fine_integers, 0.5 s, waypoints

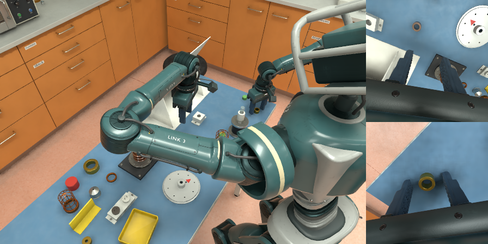R 426 -167 17, 0 -1 -100, 0 100 -1, 52. L 382 221 201, 1 0 -100, -64 77 -1, 46. Base. Camera -211 545 868, 61 -32 -72, -47 -88 0
42588,-16701,1690,21,31377,-100,5158,38226,22136,20098,-10740,29468,-81,4610,0,0,0

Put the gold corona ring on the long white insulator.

42620,-16696,1615,28,31358,-89,2058,38221,22131,20093,-10748,29451,-57,4610,7,19,-4
